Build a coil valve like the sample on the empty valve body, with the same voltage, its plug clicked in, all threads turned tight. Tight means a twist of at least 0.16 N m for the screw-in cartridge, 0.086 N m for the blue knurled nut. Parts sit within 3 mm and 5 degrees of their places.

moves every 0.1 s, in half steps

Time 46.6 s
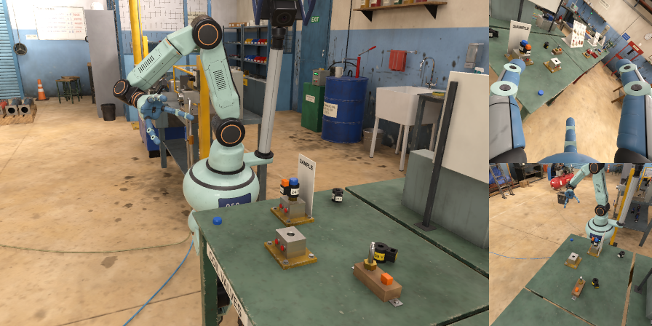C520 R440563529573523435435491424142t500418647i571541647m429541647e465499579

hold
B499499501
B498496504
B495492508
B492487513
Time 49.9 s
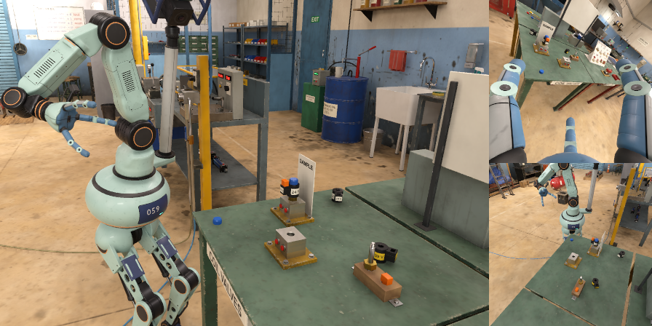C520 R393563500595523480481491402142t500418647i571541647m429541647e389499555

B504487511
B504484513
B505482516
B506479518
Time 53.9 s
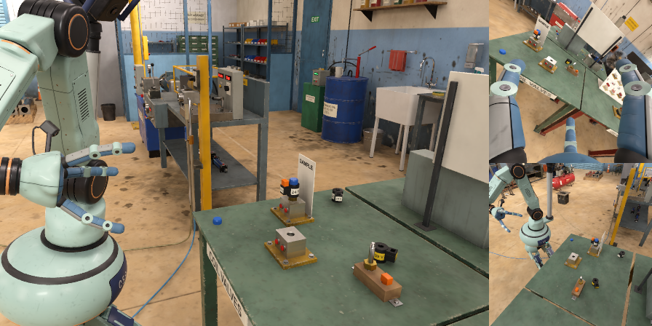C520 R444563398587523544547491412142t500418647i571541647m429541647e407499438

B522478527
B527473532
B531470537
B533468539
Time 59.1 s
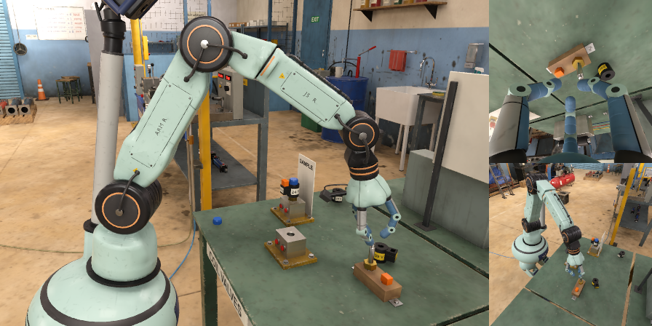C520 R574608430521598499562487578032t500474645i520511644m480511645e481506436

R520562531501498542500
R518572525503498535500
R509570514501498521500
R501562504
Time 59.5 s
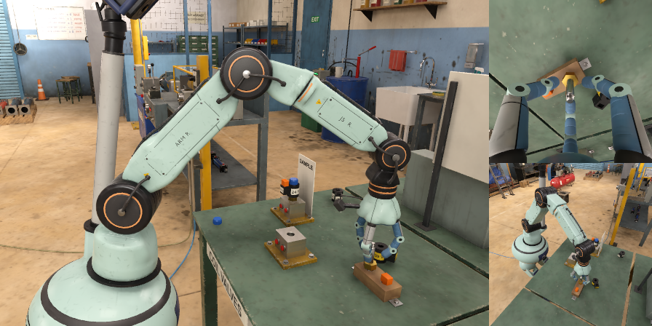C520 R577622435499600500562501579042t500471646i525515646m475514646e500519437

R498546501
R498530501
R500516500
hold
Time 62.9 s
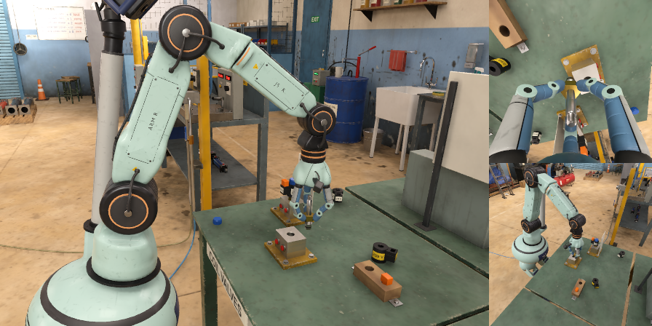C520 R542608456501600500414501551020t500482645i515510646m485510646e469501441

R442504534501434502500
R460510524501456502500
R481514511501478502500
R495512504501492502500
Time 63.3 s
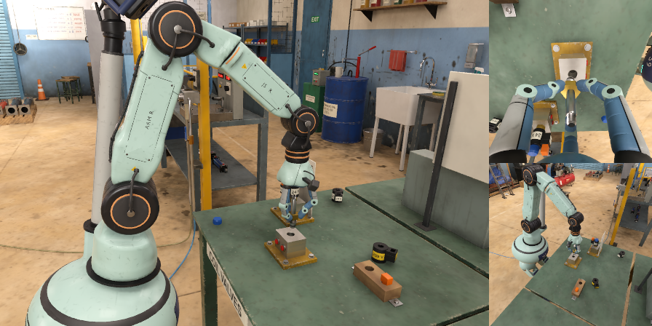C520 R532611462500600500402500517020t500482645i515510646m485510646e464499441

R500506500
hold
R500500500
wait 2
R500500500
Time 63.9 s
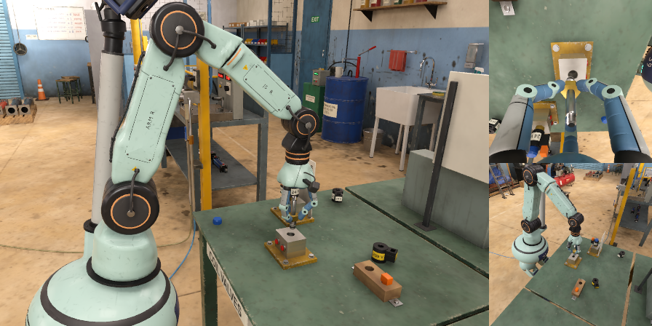C520 R532611462500600500402500517020t500482645i515510646m485510646e464500442

R499504498
R497506497
R496508495
R496508495
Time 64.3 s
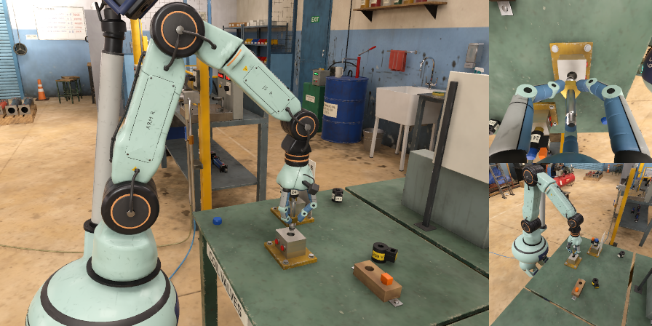C520 R532613461500600500402500517020t500482645i515510646m485510646e465500442

R497508497501500502500
R497508499
R499508498
R499508498
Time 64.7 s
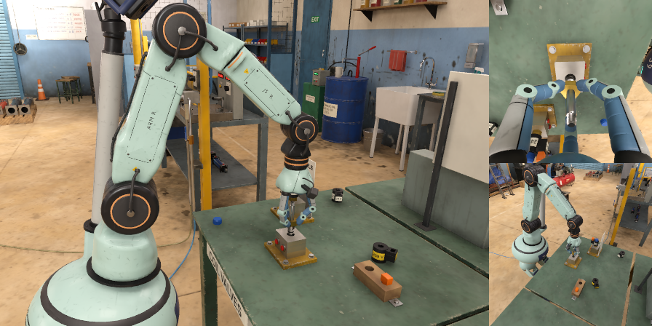C520 R531615460499600500402499517020t500482645i515510646m485510646e466500442

R500508500
R500510500
R500510500
R500510500
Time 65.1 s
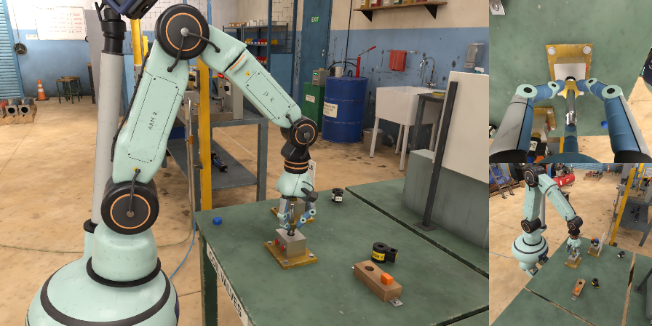C520 R531617460499600500402499517020t500482645i515510646m485510646e467500442

R500510500
R500508500
R498508501
R498510501
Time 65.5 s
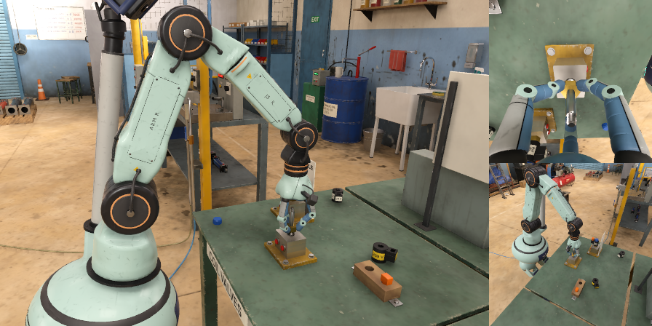C520 R531619460499600500402499517020t500482645i515510646m485510646e468501443

R500510500
R500508500
R500504500
hold
hold
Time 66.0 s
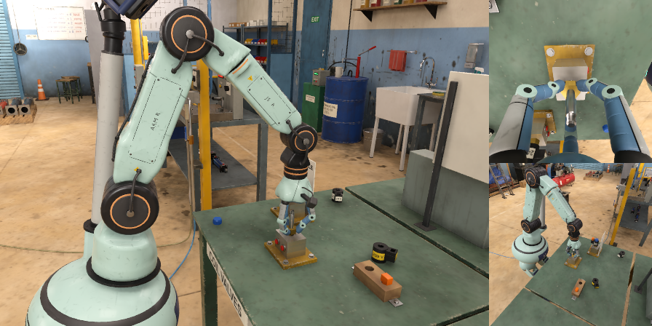C520 R531620460499600500402499517020t500482645i515510645m485510646e469501443

R500502500500524500500
R500502500500552500500
R500502500500580500500
R500502500500602500500
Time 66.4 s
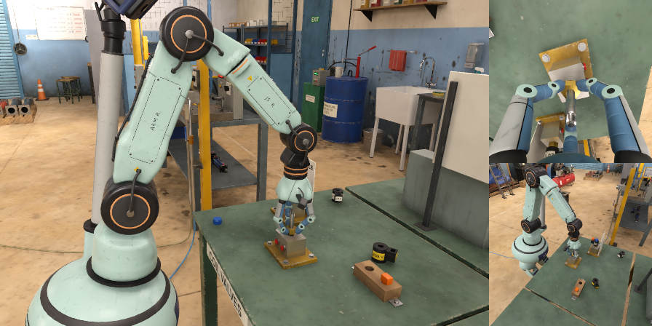C520 R532620460499600501414499550020t500482645i516509645m485510646e469501443

R498502501501614502500
R498502501501614502500
R500502500500614500500
R498502501500616500500
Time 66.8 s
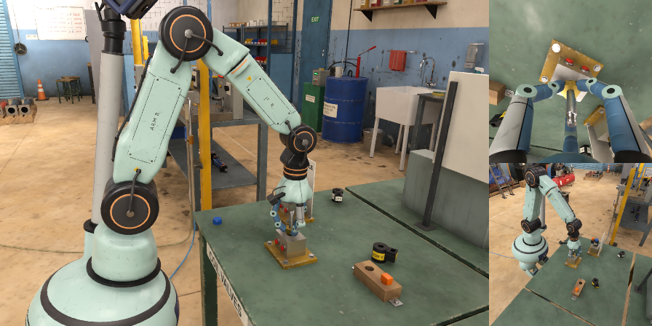C520 R531620460500600502481498598020t500482645i516509645m485510646e469501443

R498502501501614502500
R500502500501614502500
R501502502500614500500t500525485m532480473
R499502503500614500500
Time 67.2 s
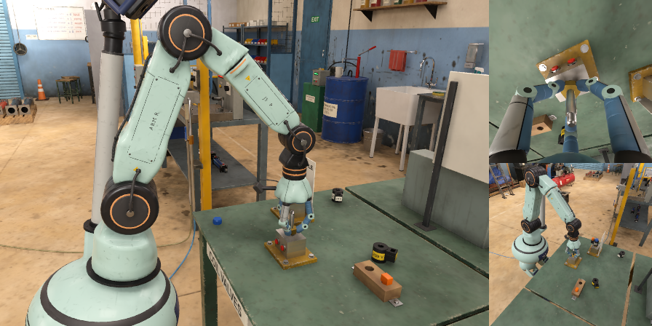C520 R531621460501600502563498578020t500482645i516509645m485510645e468501442

R500502500501614502500
R500502500501614502500
R501500502500614500500
R501500502500614500500
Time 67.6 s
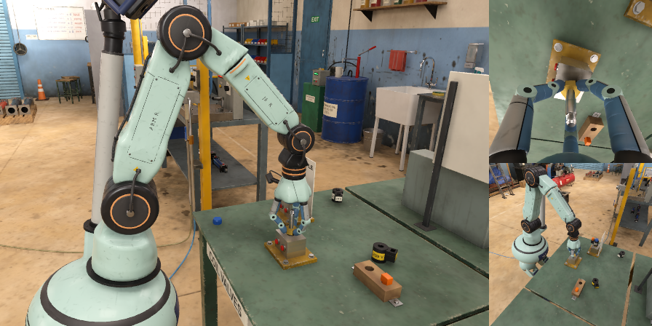C520 R531621460502600501600498503020t500482645i516509645m485509645e468501443

R501500502500614500500
R501500502500614500500
R500500500500614500500
R500500500500614500500
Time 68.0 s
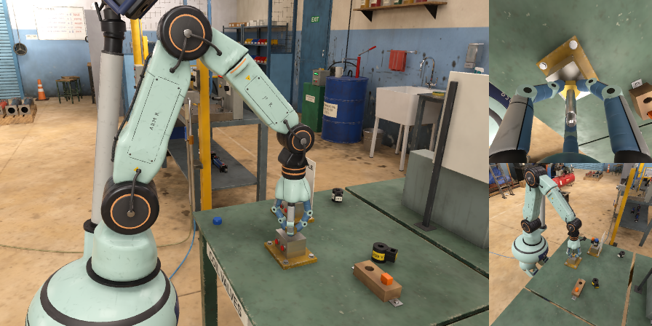C520 R531621460502600500567499426020t500482645i516509645m485509645e468501443

R501500502500614500500
R500500500500612500500
R500500500500614500500
R500500500500616500500
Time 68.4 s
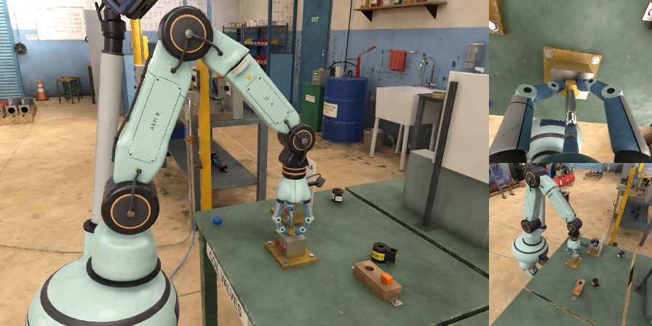C520 R531621460501600499499499400020t500482645i516509645m485510645e469501443

R500500500500614500500
R500500500500608500500
R500500500500590500500
R500500500500566500500
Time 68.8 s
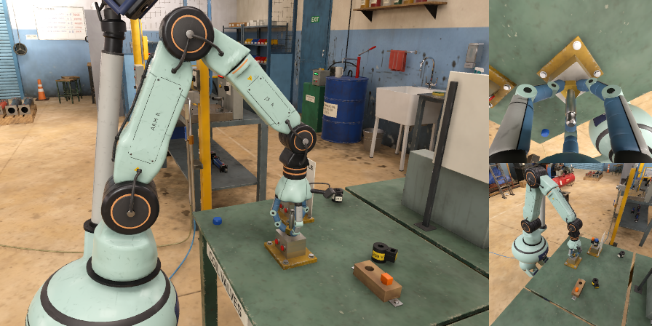C520 R531621460500600499421499438020t500482645i516509645m485510645e469501443

R500500500500536500500
hold
hold
R500500500501502502500t500520490i473486482m525484482
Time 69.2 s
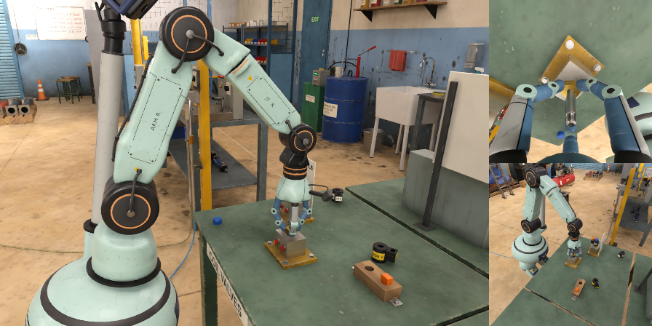C520 R531621460500600499413499452020t500482645i516509645m485510645e469501443

Rt500507497i490495495m509494495
R500500500500480500500t500499500i501500500m499500500
R500500500500450500500t500497500i503501500m498501500
R500500500500418500500t500495500i504502500m497502500
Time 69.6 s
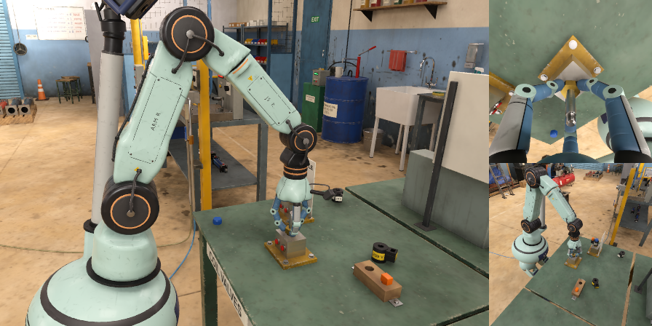C520 R531621460499600499418499443024t500480646i517511646m483510646e469501443

R500502500502396499500t500493500i507503500m494504500
R500500500503388501500t500493500i507504500m493505500
R500498500503386501500t500496501i505502501
R500498500502384499500i502501501m498501501
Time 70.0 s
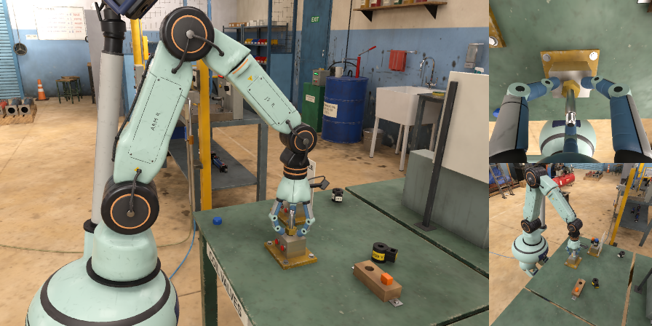C520 R531621460499600500482500402039t500472646i524514646m477514646e469501443

R500498500502384499500
R500500500502384499500
R500500500502384499500
R500498500502384499500
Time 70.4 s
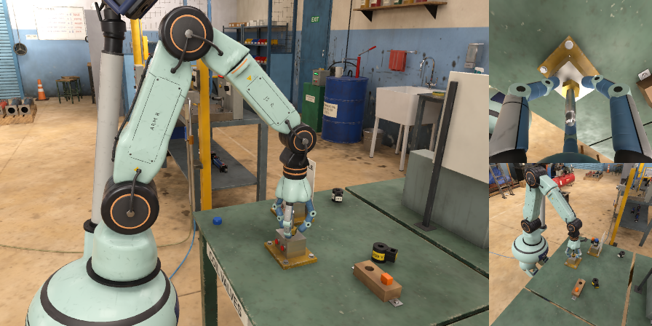C520 R531620460500600500572500430041t500472647i525514647m475514647e469501443

R500498500500384500500
R500500500499384498500
R500500500500384500500
R500500500500384500500
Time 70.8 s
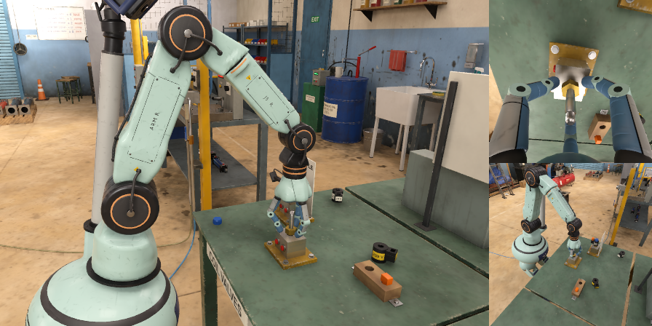C520 R531620460500600500599500511041t500472647i525514647m476514647e468501443

R500500500500384500500
R500500500500384500500
R500500500500384500500
R500500500500384500500
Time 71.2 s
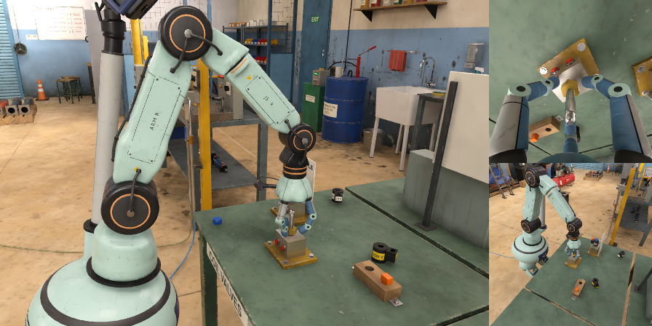C520 R531620460500600500564500577041t500472647i525514647m476514647e468501443

R500500500500386500500
R500500500500384500500
R500500500500384500500
R500500500502384499500
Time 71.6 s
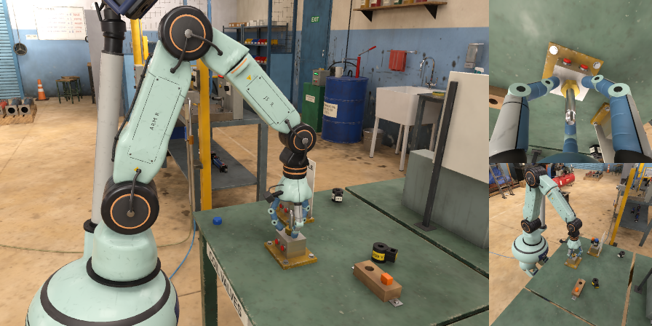C520 R531620460500600500471500596041t500472647i525514647m476514647e468501443

R500500500502388499500
R500500500499410498500
R500500500499434498500
R500500500500464500500
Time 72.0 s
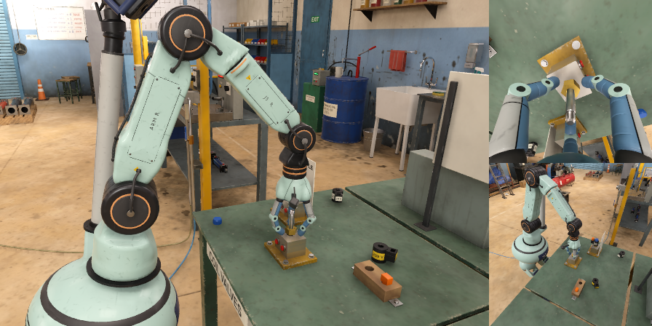C520 R531620460500600500420500560041t500472647i525514647m476514647e468501443

R500500500500488500500
hold
hold
hold
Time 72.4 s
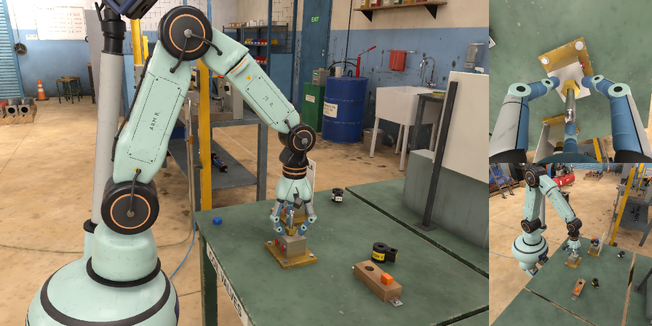C520 R531620460500600501414500551041t500472647i525514647m476514647e468501443

R500500500500504500500t500505500i495497500m505497500
R502500499500506500500
R502500499500510500500t500505500i495497500m505497500
R500500500500516500500t500505500i495497500m505497500
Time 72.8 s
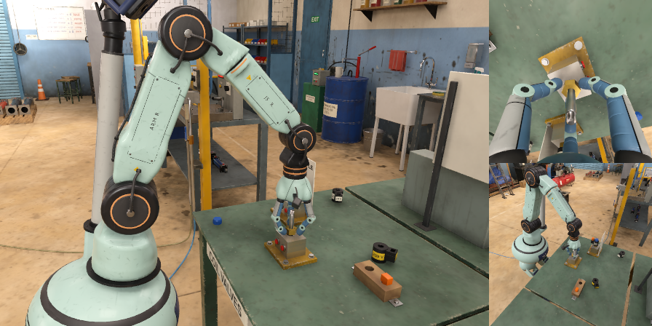C520 R532620460500600501418500557030t500477647i520511647m480512647e468501443

R500500500500532500500t500505500i495497500m505497500
R500500500500552500500t500507497i491495496m509495496
R500500500500578500500t500512494i484491491m516490491
R500500500501600502500t500510495i485492492m514491492
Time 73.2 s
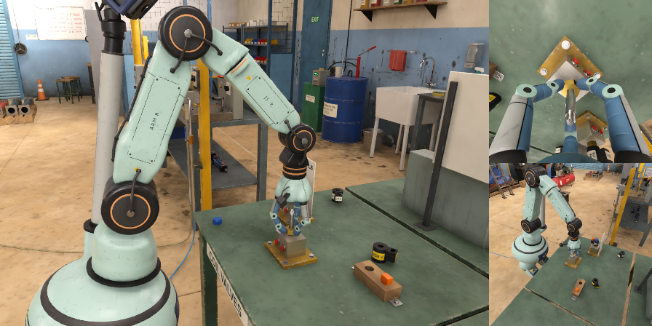C520 R532620460501600501453500588023t500481646i517509646m484510646e468501443

R500500500501612502500
R500500500500614500500t500511495i484492491m515491491
R500498500500614500500t500512495i483492491m516490491
R500498500500614500500
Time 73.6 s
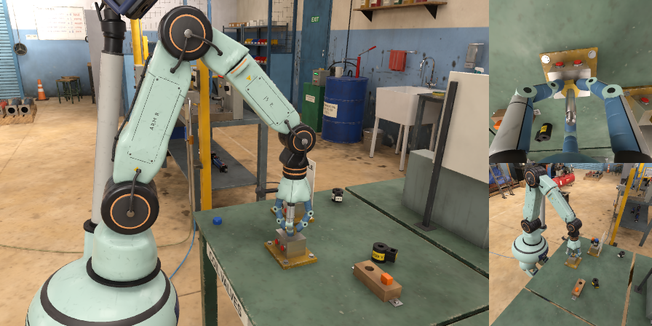C520 R532620460501600501535499594022t500481646i517509646m484509646e468501443

R500498500501614502500t500512494
R500498500501614502500i483491491
R500498500500614500500
R501498502500612500500
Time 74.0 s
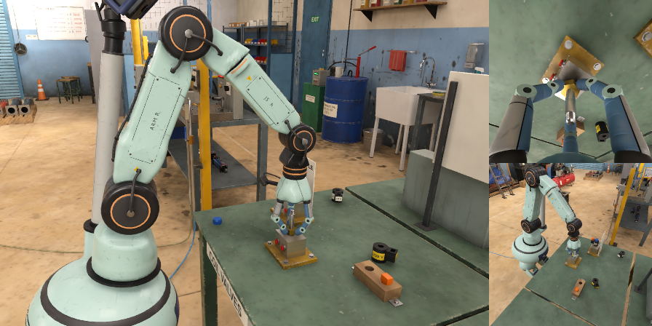C520 R531620460500600500590499544022t500481646i517509646m484509646e469501443

R501498502500614500500t500513494i483491490m517490490
R500498500500614500500
R500498500500614500500
R500498500500614500500m518491490
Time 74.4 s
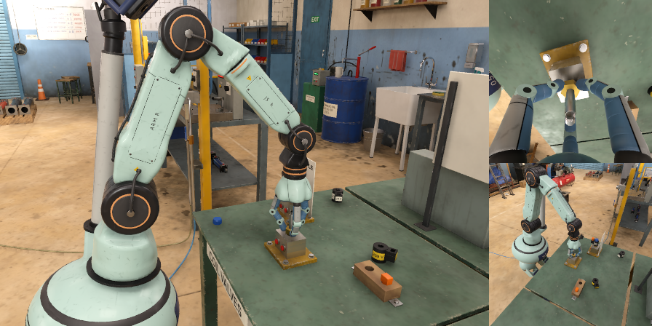C520 R531621460500600500587500451022t500481646i517509646m483509646e469501443

R500498500500612500500
R500498500500614500500
R500498500500614500500i483491490
R500498500500614500500
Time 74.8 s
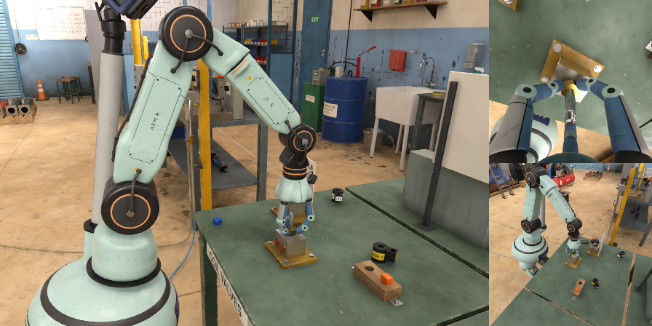C520 R531621460500600500520500402022t500481646i517509646m483509646e469501443

R500498500500614500500
R501498502500614500500
R501498502500614500500
R500498500500608500500
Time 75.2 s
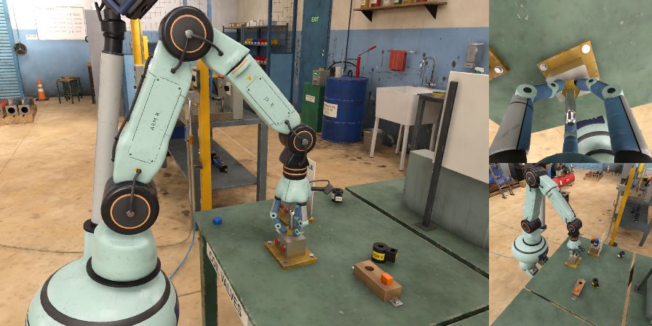C520 R531621460500600500448500415022t500481646i517509646m484510646e469501443

R500498500500590500500
R500498500500564500500
R500498500500534500500
R500498500500512500500
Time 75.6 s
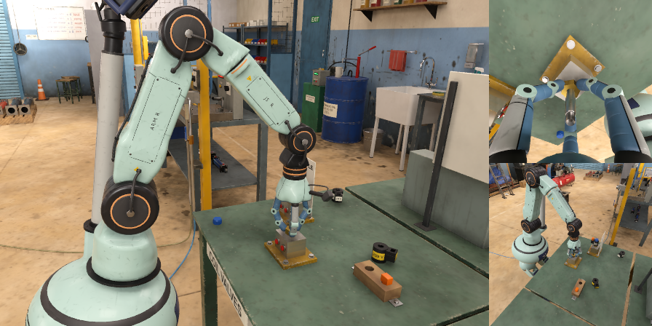C520 R531621460500600501413500451022t500481646i517509646m484510646e469501443

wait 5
R500496500
hold
hold
R500496500500502500500t500506498i491495496m509495496
Rt500499500i499500500m501500500
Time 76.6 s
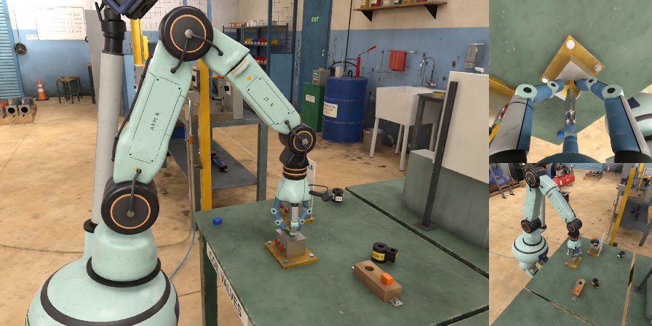C520 R531621460500600501412500452023t500481646i517509646m483510646e469501443

R500498500500480500500t500498500i502501500m498501500
R500498500500452500500t500496500i503502500m497502500
R500498500500420500500t500493500i506503500m494504500
R500500500500396500500i506503500m494504500
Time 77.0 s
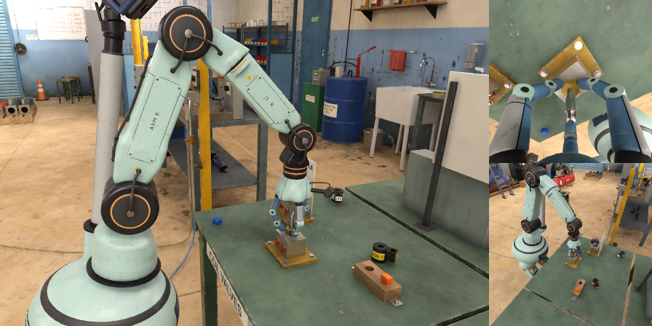C520 R532620460500600500427500432029t500478646i519511647m481511647e468501443

R500502500500386500500i504502500m496502500
R500500500500384500500
R500500500500384500500
R500500500502384499500
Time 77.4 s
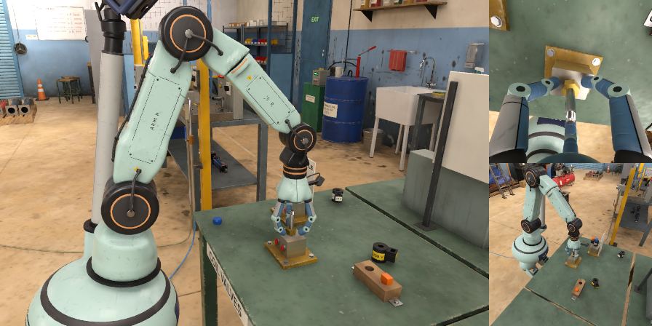C520 R532620461500600500515500401039t500472646i524514647m476514647e469501443

R500500500502386499500
R500500500500384500500
R500500500500384500500
R500500500500384500500
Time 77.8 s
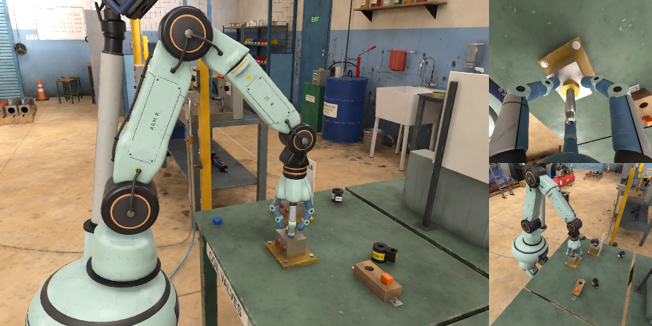C520 R531620461500600500586500449039t500472646i524514647m476514647e469501443

R500500500500386500500
R500500500500384500500
R500502500500384500500
R500500500500386500500
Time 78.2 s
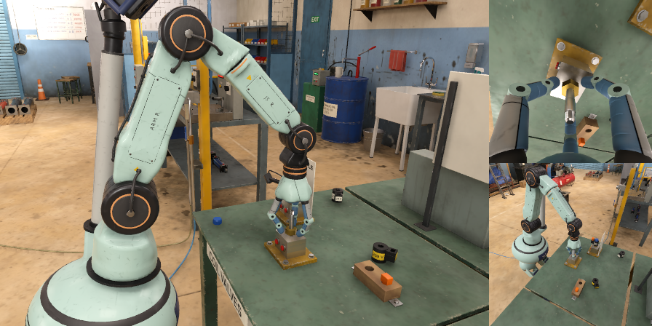C520 R531620461500600500597500522039t500472646i524514647m476514647e469501443

R500500500500386500500
R500500500500384500500
R500500500500382500500
R500500500500384500500
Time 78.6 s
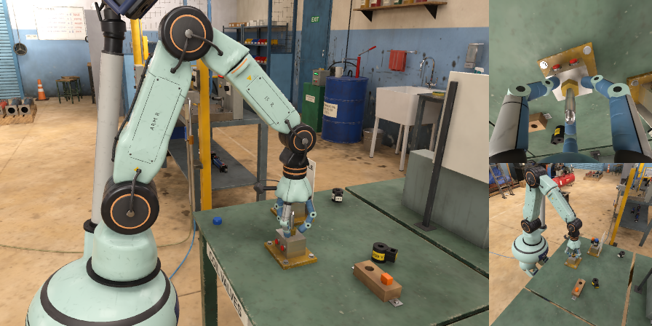C520 R531620461500600500535500594039t500472646i524514647m476514647e469501443

R500500500500386500500
R500500500500384500500
R500500500500384500500
R500500500500388500500
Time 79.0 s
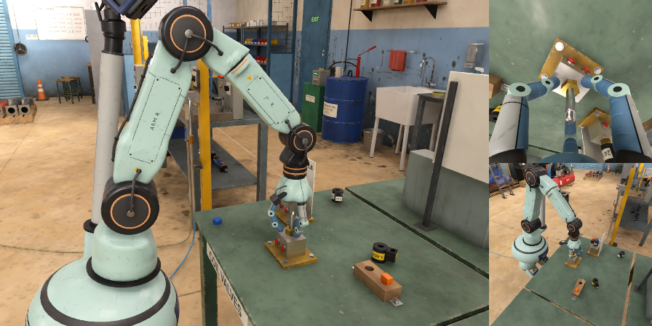C520 R531620461500600500451500587039t500472646i524514647m476514647e469501443

R500500500502408499500
R500500500502436499500
R500500500500464500500
R500500500
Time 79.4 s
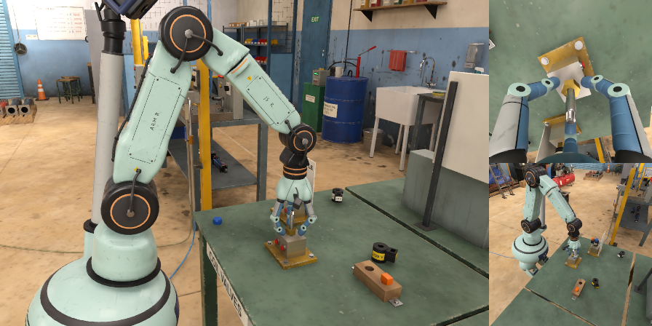C520 R531620461500600501414500552039t500472646i524514647m476514647e469501443

hold
hold
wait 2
R500502500
hold
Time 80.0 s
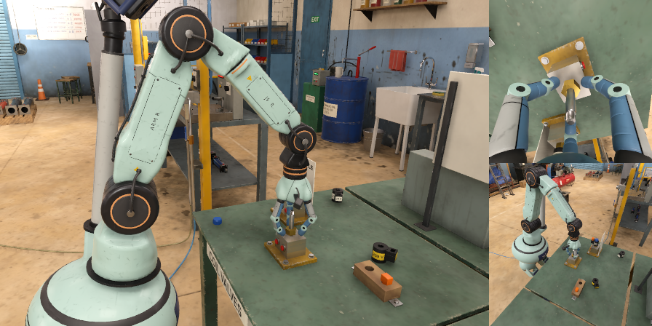C520 R531621460500600500414500551039t500472646i524514647m476514647e469501443

hold
hold
R500500500500502500500t500510500i495498500m505497500
R500500500500506500500
R500500500500510500500t500504500i495498500m505497500
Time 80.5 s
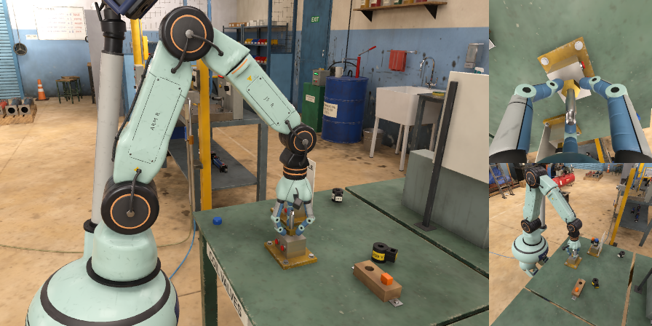C520 R532621460500600500416500554029t500480647i520512647m480512647e469501443

R500500500500516500500i495497500m505497500
R500500500500532500500t500501500i499499500m501499500
R500500500500552500500t500509497i491494495m510495495
R500500500500578500500t500516493i483491490m517490490
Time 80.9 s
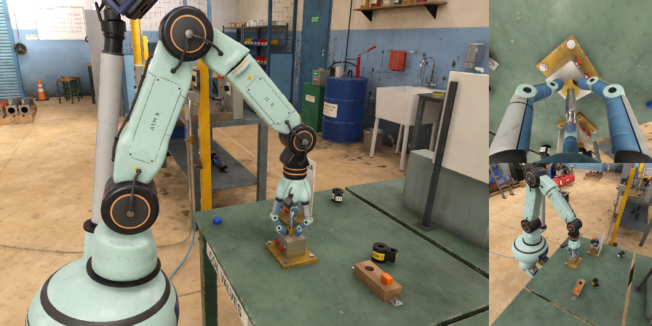C520 R532621460500600501437500577025t500480647i518510646m483510646e469501443

R500500500500602500500t500517492i480490488m519488488
R500500500500610500500t500517492i480489489m519488488
R500498500500614500500t500517492i480489489m520488488
R500498500500616500500
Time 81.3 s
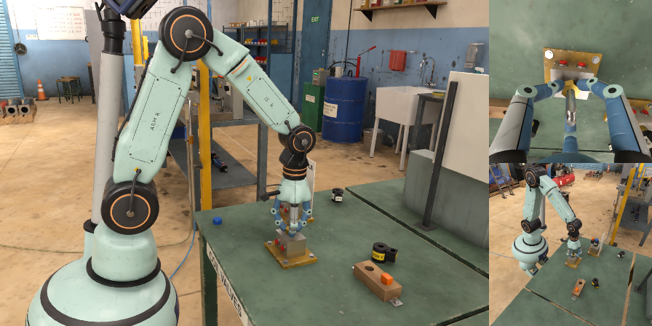C520 R532621460501600500515500599023t500481646i517510646m483510646e469501443

R501498502501614502500
R501498502501614502500
R501498502500612500500
R501498502500612500500
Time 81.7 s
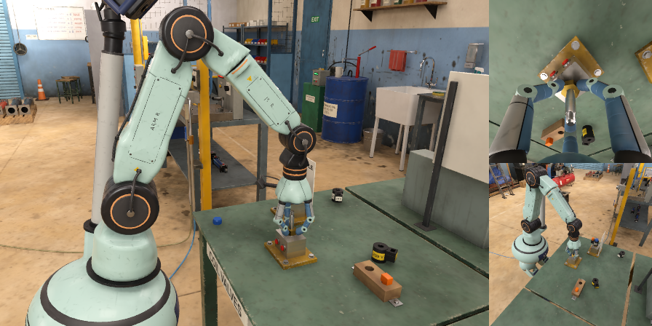C520 R531621460500600500584500554022t500481646i516510646m483509646e469501443

R500498500500614500500i482490490m519490489
R500498500500614500500
R501498502500614500500
R500498500500614500500
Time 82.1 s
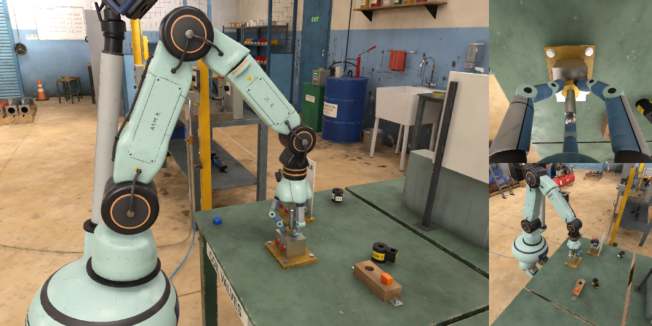C520 R531621460500600500596500471023t500481646i516510646m483510646e469501443

R500498500500614500500
R500498500500614500500
R502498499500612500500
R500498500500614500500
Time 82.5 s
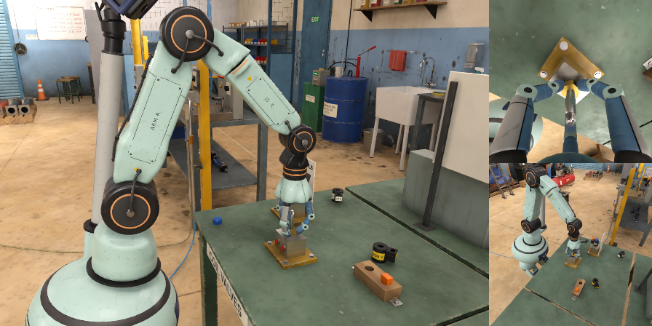C520 R531621460500600500541500409022t500481646i516510646m483510646e469501443

R500498500500614500500t500516492i484489490
R500498500500614500500
R500498500500614500500
R500498500500614500500
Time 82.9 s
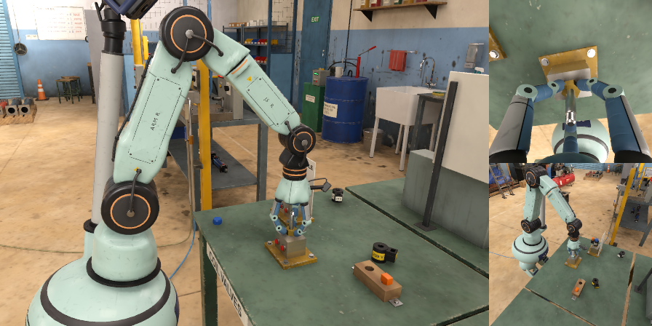C520 R531621461500600501457501410023t500481646i517510646m483510646e469501443

R500498500498610501500
R500498500498588501500
R500498500500564500500
R500498500500536500500
